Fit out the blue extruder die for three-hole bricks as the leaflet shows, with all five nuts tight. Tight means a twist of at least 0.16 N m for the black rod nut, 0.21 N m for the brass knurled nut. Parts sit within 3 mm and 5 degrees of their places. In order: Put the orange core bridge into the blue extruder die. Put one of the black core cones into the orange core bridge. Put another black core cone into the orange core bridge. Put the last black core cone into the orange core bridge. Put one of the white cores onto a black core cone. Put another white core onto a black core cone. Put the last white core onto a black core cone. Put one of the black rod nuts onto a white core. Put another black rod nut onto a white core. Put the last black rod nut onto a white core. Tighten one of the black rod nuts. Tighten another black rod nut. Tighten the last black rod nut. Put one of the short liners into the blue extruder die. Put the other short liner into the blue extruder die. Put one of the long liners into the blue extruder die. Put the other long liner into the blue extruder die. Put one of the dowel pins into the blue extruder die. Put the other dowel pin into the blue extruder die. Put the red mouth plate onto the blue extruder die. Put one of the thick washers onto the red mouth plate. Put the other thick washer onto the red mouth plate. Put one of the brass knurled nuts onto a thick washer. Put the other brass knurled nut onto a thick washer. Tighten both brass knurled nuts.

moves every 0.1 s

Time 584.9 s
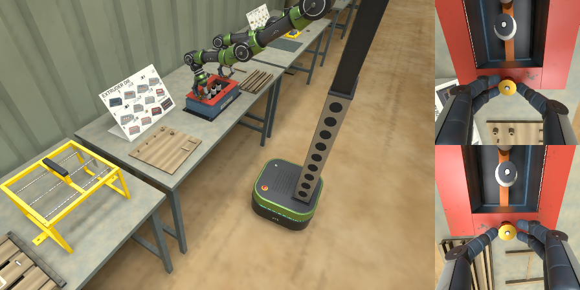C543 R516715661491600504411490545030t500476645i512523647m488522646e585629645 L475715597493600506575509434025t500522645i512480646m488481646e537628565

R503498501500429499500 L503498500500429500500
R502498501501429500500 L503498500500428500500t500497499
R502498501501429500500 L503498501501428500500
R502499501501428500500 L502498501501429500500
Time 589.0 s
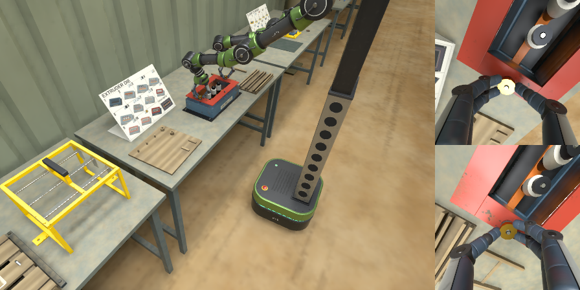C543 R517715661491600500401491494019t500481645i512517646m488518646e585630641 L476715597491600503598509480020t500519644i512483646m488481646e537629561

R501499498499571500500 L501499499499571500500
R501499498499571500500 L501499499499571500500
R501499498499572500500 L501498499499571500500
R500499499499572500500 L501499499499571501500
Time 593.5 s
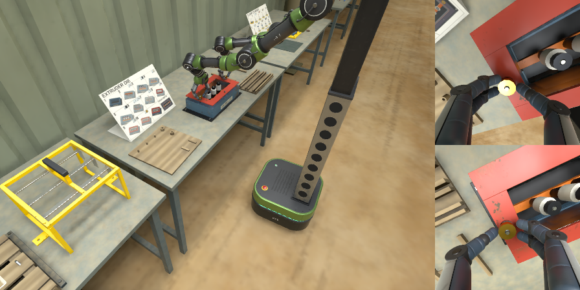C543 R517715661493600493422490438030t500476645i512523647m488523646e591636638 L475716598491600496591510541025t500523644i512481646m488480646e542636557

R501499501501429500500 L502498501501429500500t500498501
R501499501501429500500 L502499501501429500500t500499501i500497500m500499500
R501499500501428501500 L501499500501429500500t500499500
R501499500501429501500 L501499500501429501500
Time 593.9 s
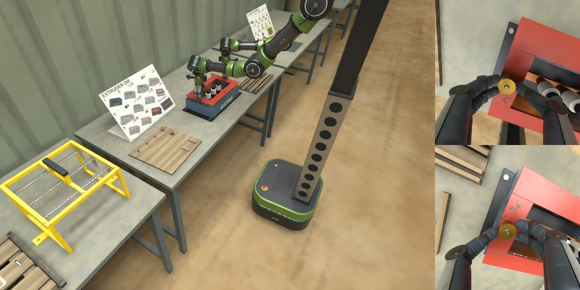C543 R517715661501600490504490401030t500476645i512523647m488523646e601645635 L475715598499600490521510597026t500522645i512479646m488479646e551644551

R500499500500429501500 L500499500501429501500
R500499500500430501500 L500499500501430501500
R500499500500437502500 L500499500501437502500
R500499500501448502500 L500499501500447502500
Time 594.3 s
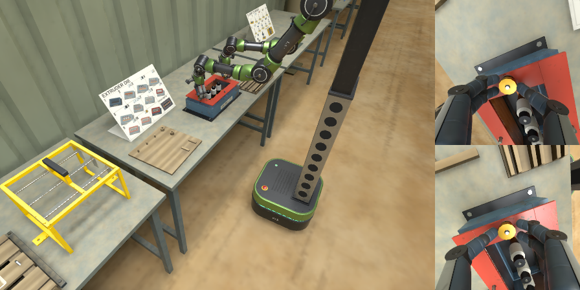C543 R517715661508599494575490434030t500475645i512523647m488523646e610650636 L475715597506600492445510583027t500523645i512478646m488479646e560649549

R499499500500466502500 L500499501500466501500
L501499501500483501500t500499499
L501499500t500499500
hold
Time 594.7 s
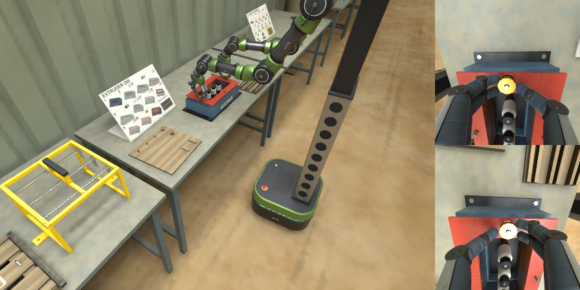C543 R516715661508600496591491459030t500475645i512523647m488523646e612650636 L475715598507600495423509563026t500522644i512478646m488479646e562650550

R502499500
hold
hold
hold
R502500500
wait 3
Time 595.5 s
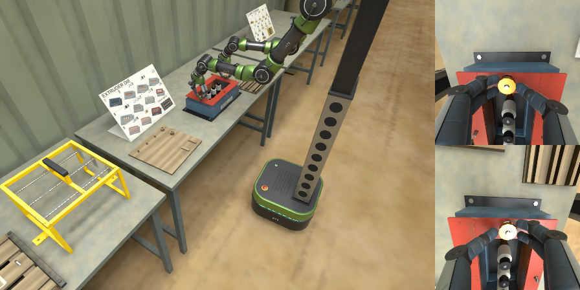C543 R516715661508600496591491459030t500475645i512523647m488523646e612651636 L475715598507600494423509563026t500522645i512478646m488479646e562650550

R501499500500501500500t500503500i500495499m500496500 L501499499500501500500t500497501i500503501m500503501
R501499500500502500500t500504500 L501499499500502500500i500504501
R501499500500504500500i500495500m500496500 L501499499500504500500t500502500i500504500m500504500
R502499500500507500500t500499500i500496500m500496500 L502500500500506500500t500499500i500501500m500501500
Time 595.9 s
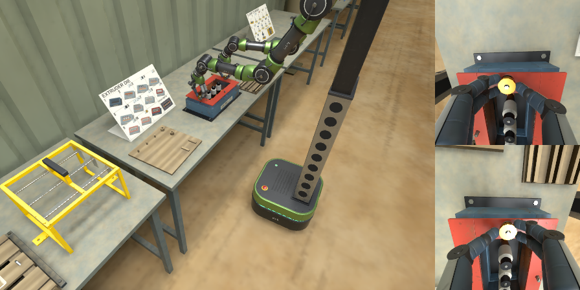C543 R516715661508600496589491456024t500478645i512519646m488519646e612650636 L475715598507600494424509565024t500522646i512480647m488482647e562650550

R502499500501518500500i500496500m500496500 L502500500500518500500t500493498i500504498m500503499
R502499500500531500500t500505499i500498499m500498499 L502499500500532500500t500488496i500508497m500507497
R502499500500547500500t500511497i500496498m500495498 L502499500500548500500t500486495i500510497m500509497
R501499500500560500500t500514496i500493497m500491497 L502499500500560500500
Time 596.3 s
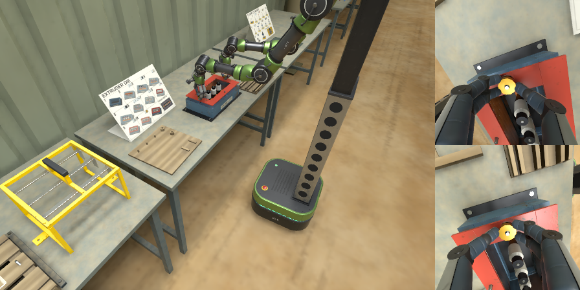C543 R517715661506600492566490426021t500479645i512516646m488519646e611650635 L475715598504600491455510589020t500519645i512481646m488484646e560649549

R502499500501567500500t500512496m500490497 L503499500501567500500m500507498
R502498500501570500500t500512496i500492497m500489496 L503499500501570499500
R502498500501571500500 L503499500501571499500
R502499500501571499500i500493498 L503499500501571499500i500510497
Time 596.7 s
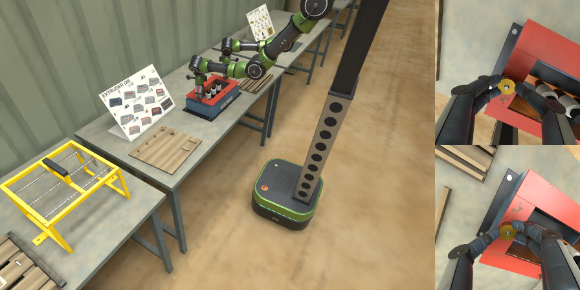C543 R517716661499599490492490401020t500480645i512515645m488518646e602645635 L476716598496600491533510594020t500519645i512481647m488483646e552645551

R502498500501571499500 L503499499501571499500
R502498500501571499500 L503499499500571499500
R502498500501571499500 L502499499500571499500
R503498500500571499500 L502499499499571499500
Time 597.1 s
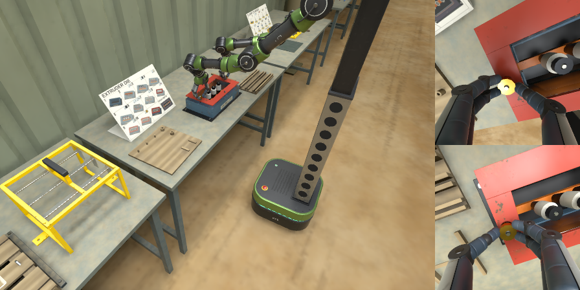C543 R517716661492600495422491438020t500480645i512515646m488518646e591637638 L476716597491600497591510540020t500519645i512482647m488483646e542636556

R503498500500571499500 L502498499499571499500
R503499500499571500500 L502498499499571499500
R502498500499571500500 L502498498499571499500
R502498500499571500500 L502498499499571500500
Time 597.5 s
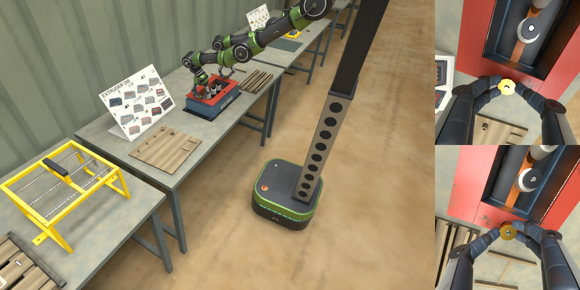C543 R517716661491600502402490515020t500480645i512516646m488519646e585629642 L476716597492600505591509461019t500519645i512482646m488484646e536628563

R502498500499571500500 L502498499499571500500
R502499500499571500500 L502499499498571500500
R502499500498571500500 L501499499498571501500
R502499500498571501500 L501498499499571501500
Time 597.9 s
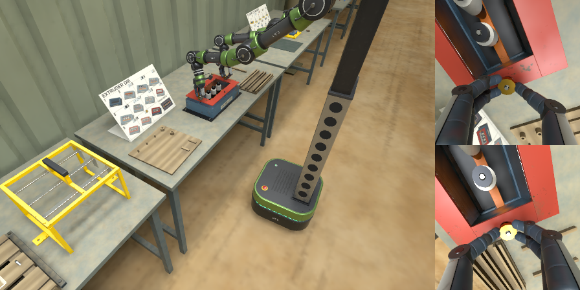C543 R516716661496600509444490582020t500480645i512516646m488518646e588632646 L475716597498600509533510406019t500519645i512482646m488484646e541631565

R502499500499571501500 L501498500499571501500
R502499500499572501500 L501499500499571501500
R502499500499572501500 L501499500499572502500
R502499500499572502500 L501499500499572502500
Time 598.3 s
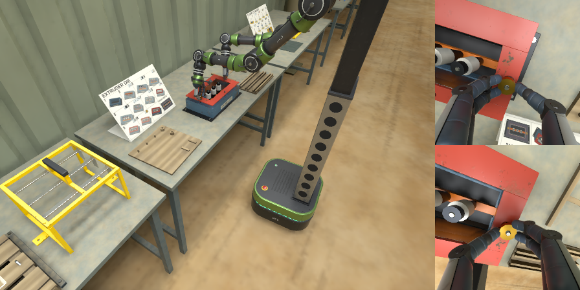C543 R516716661504599510522490597020t500480645i512516646m488518646e598641645 L475716597506599509454510412019t500519645i512482647m488483646e551640562

R502499500499572502500 L501499501500572502500
R502499500500572502500 L502499501500571502500
R502499500500571502500 L502499501500571502500
R502499500500570502500 L502499501501570502500
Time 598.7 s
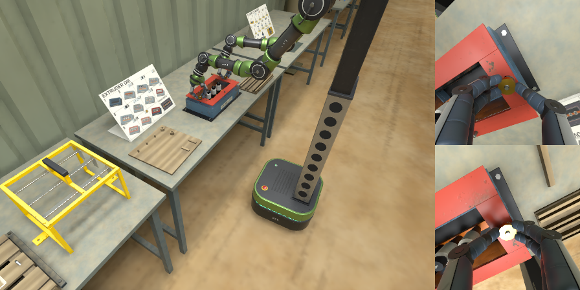C543 R516716661510599505586489549020t500480645i512515646m488518646e608648641 L475716597510599502404510474019t500519645i512482647m488484646e559647556

R502499500500563502500 L502499501501563502500
R502499500500553502500 L502499501501552502500
R501499499501534502500 L502499501501534502500
hold
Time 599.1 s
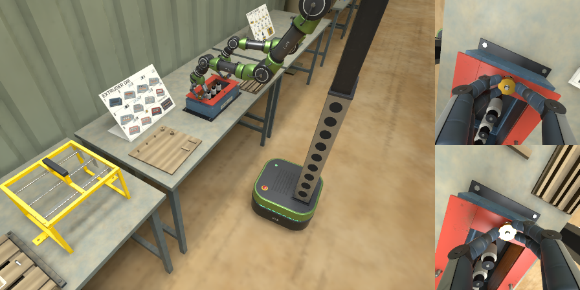C543 R516716661510600499599490496020t500479645i512515646m488518646e612650638 L475716598509600497405509529019t500519645i512482647m488484646e562650551

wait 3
R501498499500500501500
hold
hold
R501499499500499501500t500506498i500497499m500495499 L502498500500499500500t500494498i500505498m500504499
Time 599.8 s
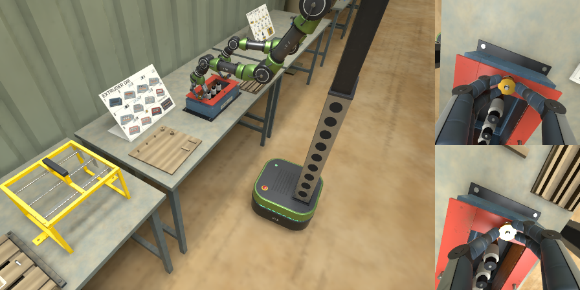C543 R516716661509600499599491493020t500479645i512515646m488518646e613651638 L475716598508600497406509532019t500519645i512482647m488484646e563650551

R501499499500495501500t500499500i500499500m500499500 L502499499500496500500t500501500i500501500m500501500
R501499499500484500500t500498500i500501500m500501500 L502499499500484500500t500501500i500499500m500498500
R501499498500470500500t500497500i500503500m500503500 L501499499500471500500t500502500i500497500m500497500
R501499498500454500500 L501499499500454500500t500502500i500496500m500496500
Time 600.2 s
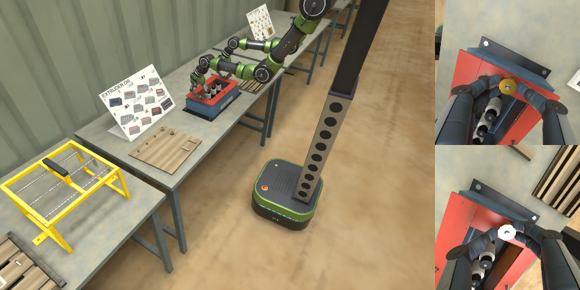C543 R517716661510600501599490508024t500476645i512516646m488519646e612650638 L475716597509600498402509517024t500523645i512481647m488482646e562650552

R501499498500441501500 L501499498500441500500i500497500
R501499499499433501500 L501499498500433501500
R501498499499430501500 L501499499499430501500t500499499
R501498499499429501500 L501498499499429501500
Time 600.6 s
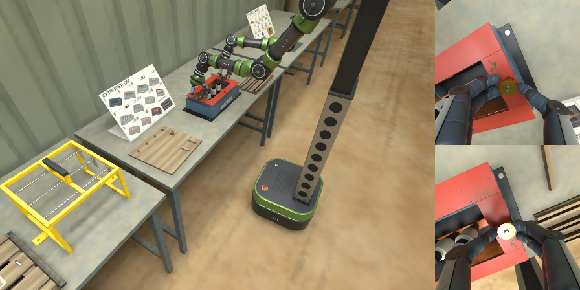C543 R517716661507599507569490572027t500475645i512519646m488521646e607647642 L476716597508600505415510448028t500524645i512478647m488479646e559647556

R501498499499429500500 L500498499499428501500t500499500i500499500m500499500
R501498499499429500500t500501500 L501498499499428500500
R501498499499429500500t500502500 L501498499499429500500
R502498499499428499500 L502498499499429500500m500499500
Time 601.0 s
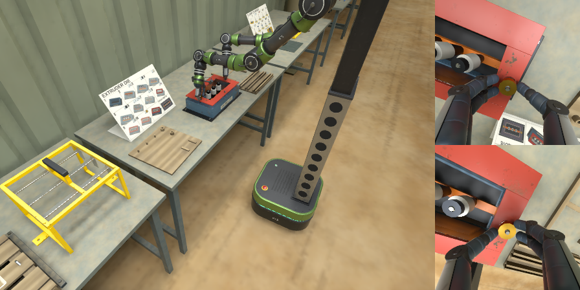C543 R517716661499599510494490599027t500476645i512519646m488521646e597640646 L475716597501600510481510402029t500524645i512477647m488479646e549639563

R503498499499428499500i500501500m500501500 L503498498499429499500
R503498499499429499500 L503498499500429499500
R504498499500429499500i500501500 L503497499500429499500
R503498500500429499500 L503497499500429499500
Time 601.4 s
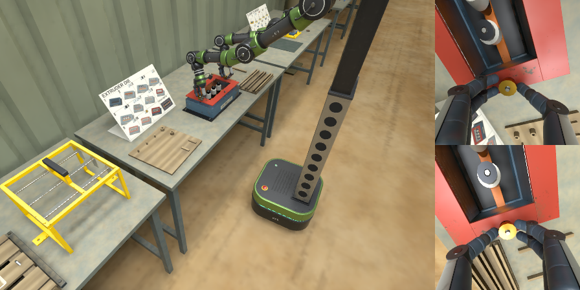C543 R517716661492600506422490562027t500477645i512520646m488522647e587631646 L475716597494600508559510420029t500524645i512477647m488478646e539629566

R503497500500429499500 L503497499500429499500
R503498500500429499500 L503498500500428499500
R503498500501429499500 L503498500500428500500
R503498500501428500500i500501500 L503498500500428500500t500501500m500499500
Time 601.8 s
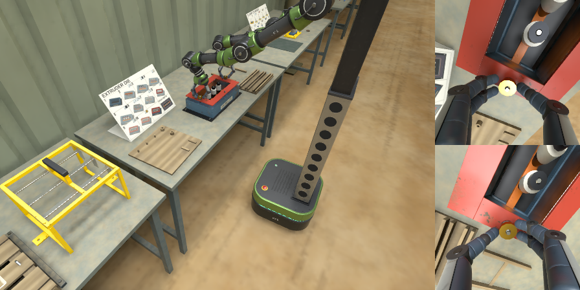C543 R517716661491600498402491485027t500477645i512520646m488522647e585630642 L475716598491600500599509490029t500524645i512477647m488478646e536629562

R502498500501428500500t500499500i500502500 L503498500501429500500
R502499501501428500500 L503498500501429500500
R501499501501429500500m500501500 L502499500501429500500
R501499501501429500500 L502499501501429500500
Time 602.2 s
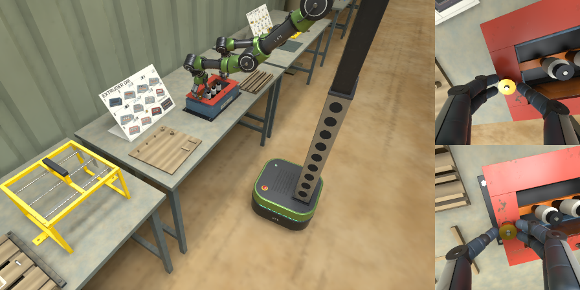C543 R517716661495600492445490417029t500476645i512522646m488522647e594639637 L476716597493600493574510566030t500524645i512477647m488477646e544638555

R501499501501429500500 L501499501501429500500
R501499501501428501500i500501500 L501499501501428500500
R501499500501428501500 L501499500501428501500
R500499500500429501500 L501499500501429501500
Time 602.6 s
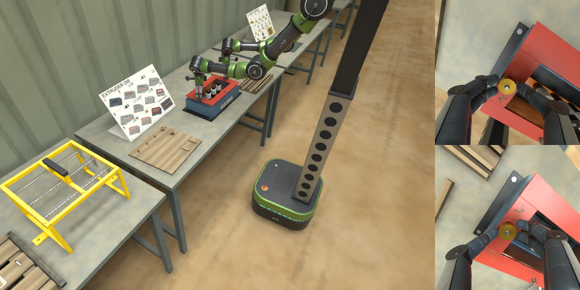C543 R517716661503600491525490404030t500476645i512523646m488523647e604647635 L475716597501600490500510600030t500524645i512477647m488477646e554646550

R500499500500431501500 L500499500501431501500
R500499500500438502500 L500499501501437501500
R500500500500448502500 L500499501500448502500
R500499500500466502500 L500499501500466502500
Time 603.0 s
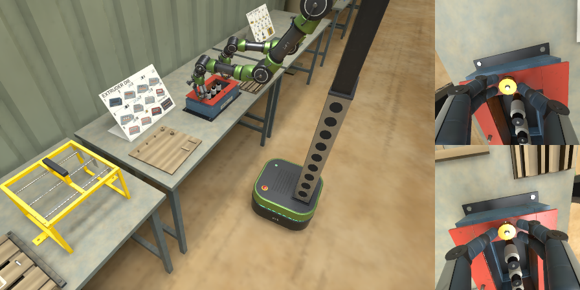C543 R517715661508600494579490440030t500476645i512523646m488523647e611650636 L475716597507600493438510578030t500524645i512477647m488477646e561650549

R500499501500482501500
hold
L501499499500498500500
hold
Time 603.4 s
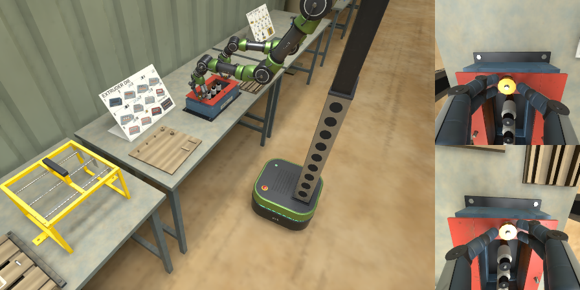C543 R516716661508600496591491459030t500476645i512523646m488523647e612651636 L475716598507600495423509563030t500524645i512477647m488477646e562650550

hold
hold
R502499499500502500500t500504500i500496500m500495500 L502499500500502500500t500495500i500505500m500504500
R502499499500503500500 L502499500500503500500
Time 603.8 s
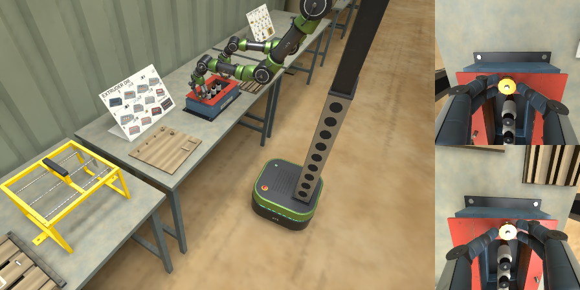C543 R516715661508600496591491459027t500477645i512522646m488521647e612651636 L475716598507600495423509563027t500523645i512479647m488479646e562650550

R502500499500504500500t500504500i500496500m500495500 L501499500500504500500i500505500m500504500
R501500500500506500500t500499500i500496500m500495500 L501499499500506500500t500501500i500505500m500504500
R502500500500517500500i500496500 L502499500500518500500i500501500m500504501
R502499500500532500500t500503499i500499500m500498499 L502499500500532500500t500496499i500503499m500501500
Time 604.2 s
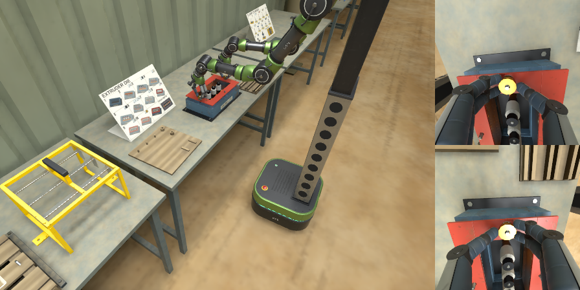C543 R517716661508600495587491451024t500477645i512518646m488517647e612650636 L475716598507600494428509569024t500523646i512482647m488482647e562650549

R502499501500548500500t500509497i500497499m500496498 L502499501500548500500t500489497i500506498m500503499
R502499501501560500500t500514495i500494497m500493497 L502499501500560500500t500486496i500508497m500506497
R502500501501567500500t500509498i500497499m500496499 L502499500501567500500t500489496m500505498
R502499500501570500500t500508498m500494498 L502499500501570500500t500489496i500509496m500505498
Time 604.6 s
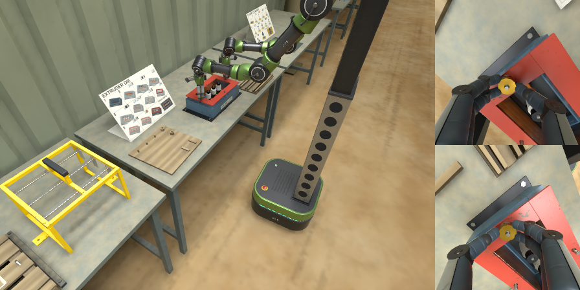C543 R517716661503600491533490406020t500479645i512516646m488518647e607648635 L476716598501600490492510599020t500520645i512481647m488484646e556648550

R502499500501571500500t500509498i500497499m500492497 L503499500501571500500t500489496i500511496m500506498
R503499500501571500500t500510497i500495498m500491497 L503499500501571499500t500488496i500512496m500507497
R502499500501571499500t500511497i500494498m500490497 L502498499501571499500
R502499500501571499500t500511496i500494498m500489496 L502498499500571499500
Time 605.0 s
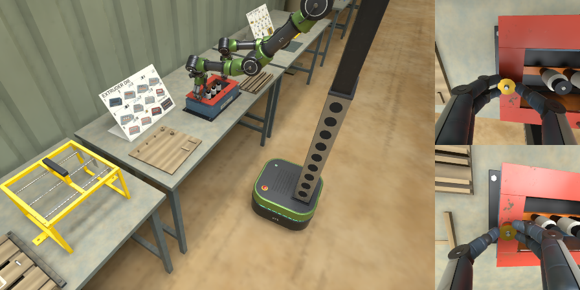C543 R517716661496600491462490408020t500480645i512516645m488518646e597641636 L476716597494600493560509580020t500519645i512481647m488484646e547641553

R503499500500570499500 L502498499500571499500
R503498500500570499500 L502498499499570499500
R503498500500570499500 L502498499499570499500
R502498500500571499500 L502498499499571499500
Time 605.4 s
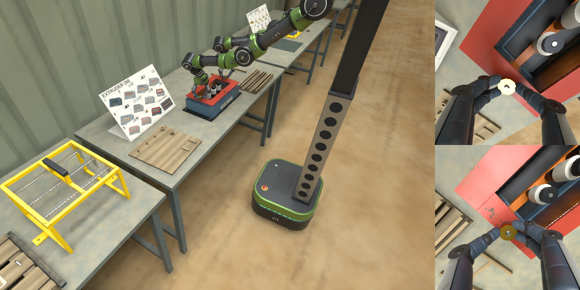C543 R517716661491600498404491474020t500480644i512516645m488518646e587632640 L476716597491600501600509501020t500519645i512481647m488484645e538631560

R503498500500571499500 L502498499499571500500
R503498500499571500500 L502498499499571500500
R502499500499571500500 L502498499499571500500
R502499500499571500500 L502498499499572500500
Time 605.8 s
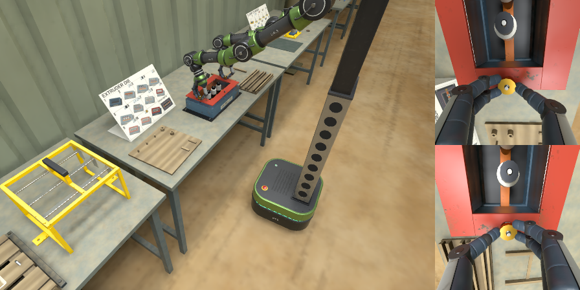C543 R517716661493600506416491553020t500480644i512516646m488518646e585629645 L475716597494600508568510428020t500520645i512482647m488484645e537628565

R502499500499571500500 L502498500499572501500
R503499500499571501500 L502498500499572501500
R502499500499572501500 L502498500499571502500
R502499500499572501500 L502498500499571502500
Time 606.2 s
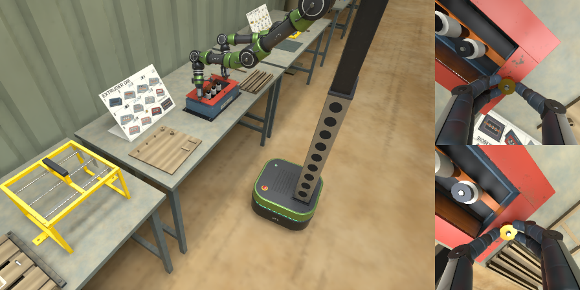C543 R516716661499600510482490598020t500480644i512516646m488518646e593636646 L475716597502599510493511401020t500520645i512482647m488484645e546636564

R502499500499572501500 L502498500499571502500
R503499500500571502500 L502498500499572502500
R503499500500571502500 L502498500499572502500
R503499500500571502500 L502499500500572502500m500506498
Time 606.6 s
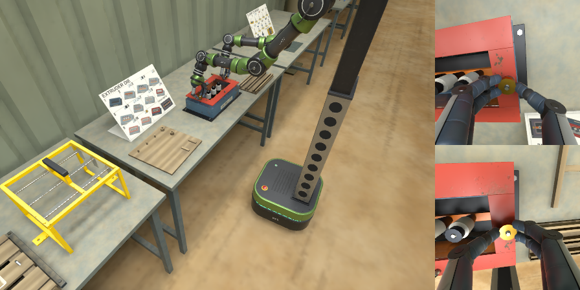C543 R516716661506599508551490586020t500480644i512516646m488518646e604645644 L475716597508599507429510430020t500520645i512482647m488484645e555644559

R503499500500572502500 L502499500500571502500
R502499500500570502500 L502498500501570502500
R502499500501563502500 L502498500501563502500
R502499500501552502500 L502498500501552502500
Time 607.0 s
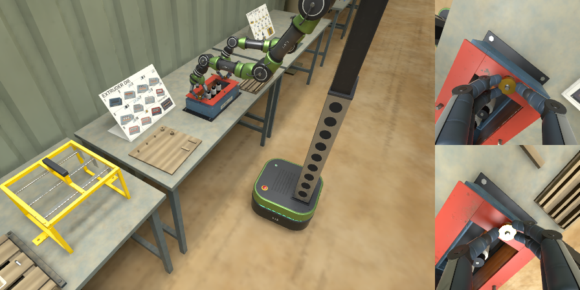C543 R516716661510599501598490515020t500479645i512515645m488517646e611650639 L475716598510599498401510510020t500520645i512482647m488484645e562649553

R501499499501534502500 L501498500501534502500
R501498499501518502500
hold
hold
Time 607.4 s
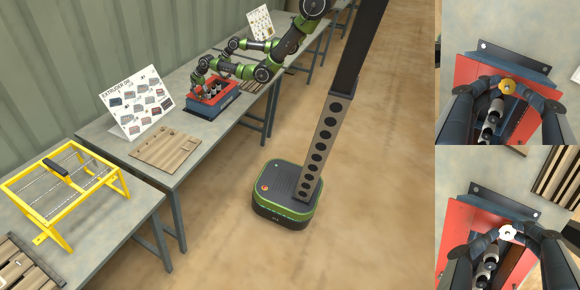C543 R516716661509600499599491493020t500479645i512515645m488517646e613651638 L475716598509600497406509532020t500520645i512482647m488484645e563650551

Lt500490496i500510496m500503499
Lt500492497i500508497m500502500
hold
hold
L502498498i500509497m500503499
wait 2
Lt500490497i500510497m500504499
Lt500489496i500511496m500505498
Lt500488496i500512496m500506498
hold
R501499499500499500500t500506498i500497499m500495498 Lt500494498i500506498m500503499
R501499499500497500500t500501500i500499500m500499500 L501498498500498500500t500501500i500499500m500499500
